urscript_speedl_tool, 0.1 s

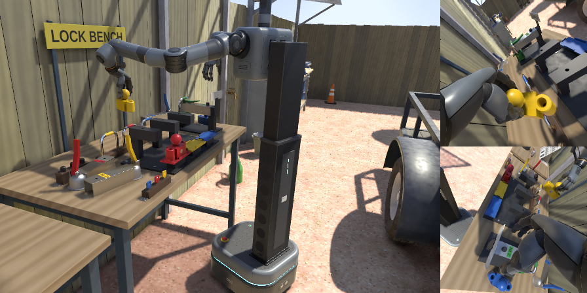R -24 224 1958, 18 95 25, -58 30 -75, 78, tips 17 -1 124, 28 94 124, 6 94 124, -17 94 121. L -467 286 1593, 0 100 1, -31 1 -95, 39, tips 17 -19 124, 26 -74 125, 6 -75 125, -14 -67 121. Base. Camera 1437, 1 33 95, 100 -3 0

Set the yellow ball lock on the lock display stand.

speedl(in_tool([0.000, 0.000, 0.000, 0.00, 0.00, 0.00]), a=5) # right
rq_move(48) # right
set_thumb([0.000, 0.000, 0.000]) # right
set_index([0.000, 0.000, 0.000]) # right
set_middle([0.000, 0.000, 0.000]) # right
set_ring([0.000, 0.000, 0.000]) # right
speedl(in_tool([0.000, 0.000, 0.000, 0.00, 0.00, 0.00]), a=5) # left
rq_move(191) # left
set_thumb([0.000, 0.000, 0.000]) # left
set_index([0.000, 0.000, 0.000]) # left
set_middle([0.000, 0.000, 0.000]) # left
set_ring([0.000, 0.000, 0.000]) # left
set_base([-0.012, 0.000, 0.49])
